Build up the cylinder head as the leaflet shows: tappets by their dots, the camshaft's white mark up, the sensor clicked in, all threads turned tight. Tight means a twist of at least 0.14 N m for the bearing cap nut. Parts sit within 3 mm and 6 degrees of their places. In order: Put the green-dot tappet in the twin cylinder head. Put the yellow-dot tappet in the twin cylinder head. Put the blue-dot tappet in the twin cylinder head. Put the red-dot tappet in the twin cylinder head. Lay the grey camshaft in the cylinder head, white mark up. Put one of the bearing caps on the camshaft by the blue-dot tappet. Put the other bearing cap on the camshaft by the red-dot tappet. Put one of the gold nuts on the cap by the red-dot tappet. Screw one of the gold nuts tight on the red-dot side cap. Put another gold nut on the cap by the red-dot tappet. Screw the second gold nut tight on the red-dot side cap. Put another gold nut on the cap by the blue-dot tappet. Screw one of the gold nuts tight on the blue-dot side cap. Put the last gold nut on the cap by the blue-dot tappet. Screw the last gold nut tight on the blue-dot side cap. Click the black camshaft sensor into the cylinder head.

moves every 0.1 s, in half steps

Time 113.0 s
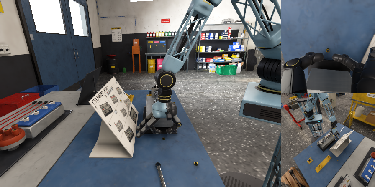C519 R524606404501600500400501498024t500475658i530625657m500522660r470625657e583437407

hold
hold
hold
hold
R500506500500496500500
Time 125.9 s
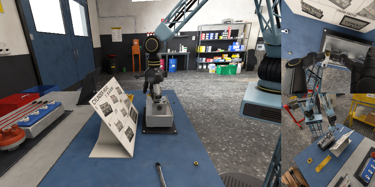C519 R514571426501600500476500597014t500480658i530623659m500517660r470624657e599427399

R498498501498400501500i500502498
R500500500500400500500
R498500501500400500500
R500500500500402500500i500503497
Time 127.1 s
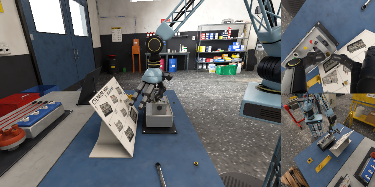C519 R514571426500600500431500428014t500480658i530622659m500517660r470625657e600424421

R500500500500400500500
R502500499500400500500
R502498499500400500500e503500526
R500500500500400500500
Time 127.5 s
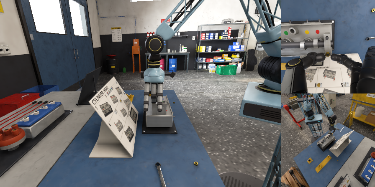C519 R514571426501600500495500400014t500480658i530622659m500517660r470625657e600424427

R502500499500400500500
R501500502500402500500
R501500502500402500500
R501500502500400500500
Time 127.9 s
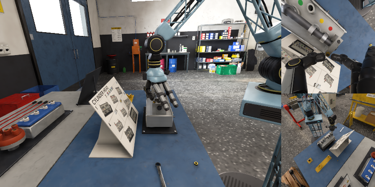C519 R514571425500600501562500421014t500480658i530622659m500517660r470625657e601425434

R501502502499400498500e499506534
R501506502499400498500
R500508500500412500500
R500506500498448501500
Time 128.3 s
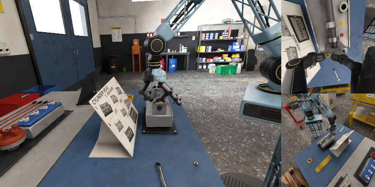C519 R514572426501600501598499479014t500480658i530622659m500517660r470625657e600426441

hold
hold
hold
Rt500503500i500502498m500497500
Rt500505500m500495500
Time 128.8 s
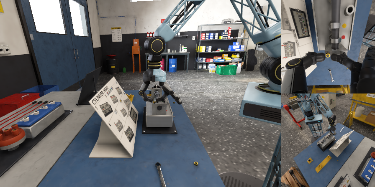C519 R514572426500600500599500486013t500480658i530622659m500517660r470625657e600427443

Rm500495500
Rt500504500i500503497m500495500
Rt500504500m500499500
Rt500500499i500503497m500497498r500499501
Rt500501498i500499500m500496497r500496504
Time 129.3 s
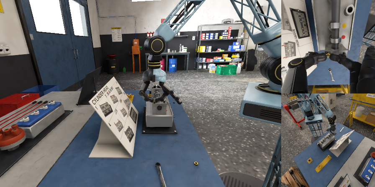C519 R514572426500600500599500486006t500484658i530621661m500514661r470625657e600427442

Ri500497502r500494505
R500500500500512500500t500502498i500497503m500495498r500493506
R500500500500546500500i500499501r500492506
R500500500500582500500t500503499r500492506
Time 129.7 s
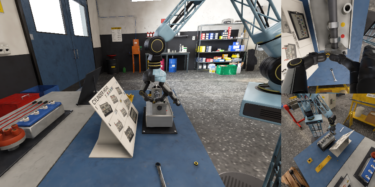C519 R514572425500600500596500473006t500483658i530615665m500513660r470617663e600426441

R500500500500598500500i500499500m500496499r500492506
R500500500500602500500i500499501r500492505e498494456
R500500500502600499500r500493504
R500500500502600499500i500496503r500495503
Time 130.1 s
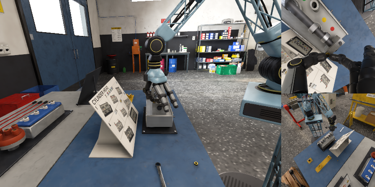C519 R514572425500600500556500417006t500483658i530615665m500512660r470608669e600425433

R500500500500600500500i500498501
R500500500500602500500
R500502500500600500500i500499500
R500502500500600500500i500497502
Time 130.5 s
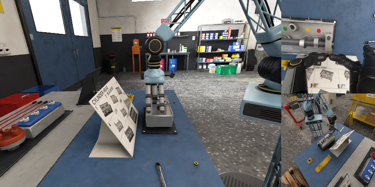C519 R514572425501600500487500401006t500483658i530612667m500512660r470606671e599425427

R501502502500600500500i500495503
R501502502500600500500e499502460
R501502502500600500500
R501500502500600500500i500497501
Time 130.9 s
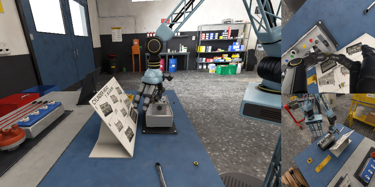C519 R514572426500600500425500434006t500484658i530607670m500513660r470605671e599425419

R501502502500600500500
R501502502500600500500
R501502502500600500500
R501502502500600500500
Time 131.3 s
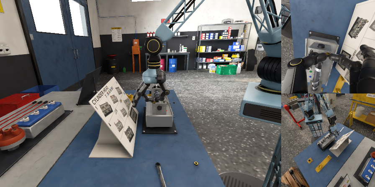C519 R514572426500600500400500499006t500484658i530605671m500513660r470605671e599425413

R501502502502602499500e496506457
R501502502502602499500
R502502499500600500500
R503502500500600500500
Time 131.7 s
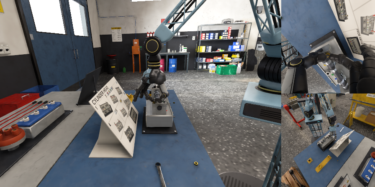C519 R514572426501600500424500565006t500484658i530605671m500513660r470605671e599427405

R503502500500600500500e496510457
R502502499500600500500
R502500499500600500500
R500502500500600500500
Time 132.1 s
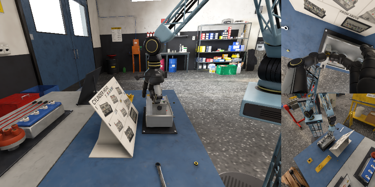C519 R514572426500600500486500599006t500484658i530605671m500513660r470605671e598428397

R500502500500600500500
R502500499500600500500e494518448
R502502499502600499500
R502502499502600499500
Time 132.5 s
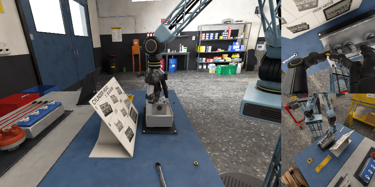C519 R515572426500600500555500584006t500484658i530605671m500513660r470605671e597432387

R500502500500600500500
R500502500500600500500
R500502500500600500500
R500502500500600500500e490534444
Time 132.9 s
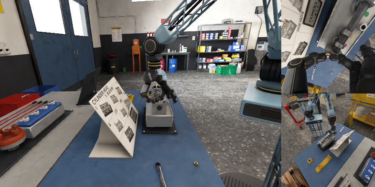C519 R515572426500600500596500527006t500484658i530605671m500513660r470605671e596436377

R500502500500588500500
R500500500502552499500
hold
R501500502500502500500
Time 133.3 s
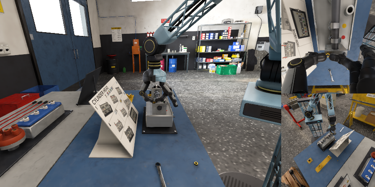C519 R515572426500600500599500486006t500484658i530605671m500513660r470605671e595441370

hold
hold
R501496502500496500500t500502499m500498499
R503492503500486500500t500501500m500499500
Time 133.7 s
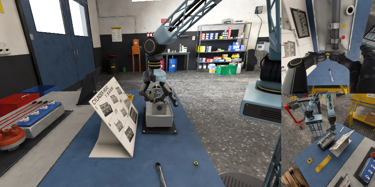C519 R515572426500600500599500488006t500484658i530605671m500512660r470605671e595441370

R501492502500452500500t500499500m500501500
R501496502500418500500
R500500500500398500500t500499499i500501499m500502500r500501499
R500500500500396500500t500496500i500510494m500505500r500510494
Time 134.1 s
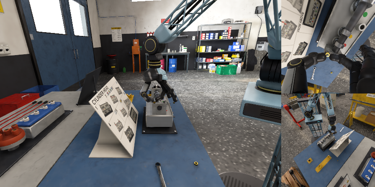C519 R515571426500600500590500544008t500483658i530605670m500514660r470606671e597436379

R500498500500396500500t500497500i500515491r500514491
R501498502500398500500t500498500i500514491r500514490e505480547
R500498503500400500500i500509493r500509493
R500500500500400500500i500505496r500505495
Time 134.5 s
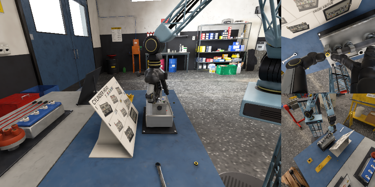C519 R515571426501600500538499593014t500480658i530619662m500518660r470620661e598431389

R498500501500400500500r500505496
R498500501500400500500i500503497r500505496
R500498500500400500500i500505496
R500498500499400498500e503490539
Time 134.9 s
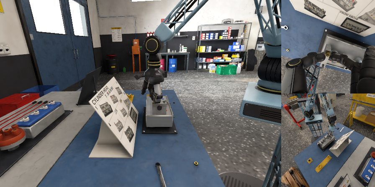C519 R514571426500600501468499595014t500480658i530621661m500518660r470624658e599428398

R500500500499402498500
R499500498500402500500
R500500500498400501500
R501498502498400501500
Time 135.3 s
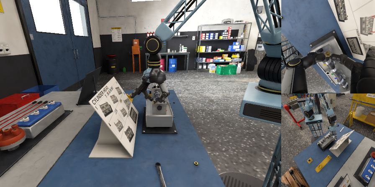C519 R514571426500600500414500550014t500480658i530623658m500518660r470625657e599426406

R498500501500400500500
R499500498500400500500e500496528
R500500497500400500500
R500500500500402500500
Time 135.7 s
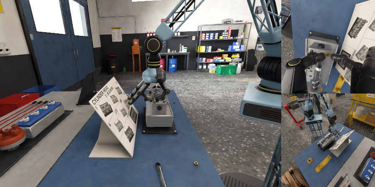C519 R514571426500600500402500481014t500480658i530623658m500518660r470625657e600425413

R501500502500402500500
R501500502500400500500
R502500499500400500500
R502498499500400500500
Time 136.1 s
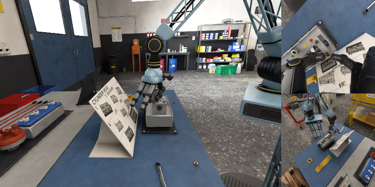C519 R514571426500600500438500422014t500480658i530623658m500518660r470625657e600424420

R500498500500402500500
R500500500500402500500e500502526
R500500500500400500500
R502500499500400500500
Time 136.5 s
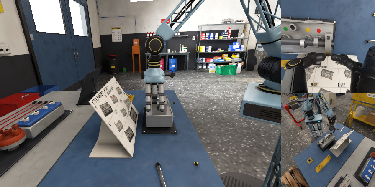C519 R514571425500600500504500400014t500480658i530623658m500518660r470625657e600424426

R503500500500400500500
R503500500500400500500
R500500500500400500500
R501500502500402500500
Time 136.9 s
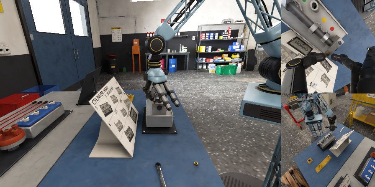C519 R514571425500600500569500427014t500480658i530623658m500518660r470625657e601425434

R501502502500402500500e497506531
R503506500500400500500
R500508500500412500500
R501506502500448500500
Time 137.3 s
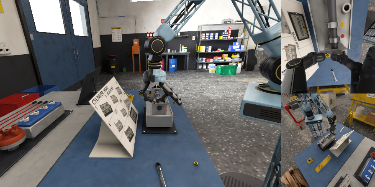C519 R514572426500600500599500484014t500480658i530623658m500518660r470625657e600426441

R500502500500482500500
hold
hold
Rt500503500m500497500
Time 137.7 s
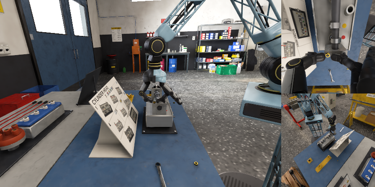C519 R515572425500600500599500487014t500480658i530623658m500518660r470625657e600426442

Rt500505500m500495500
Rt500505500m500495500
Rt500504500m500494500
Rt500499500m500494500
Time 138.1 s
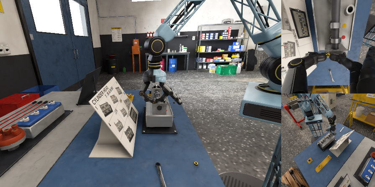C519 R514572425500600500599500486006t500484659i530623658m500513661r470625657e600426442

R501500502t500501499i500501499m500497498r500498501
R501500502500512500500t500502498i500497503m500496497r500494505
R498502501500548500500i500494505m500497497r500493506
R499502498500582500500t500504498i500494505m500496498r500492506
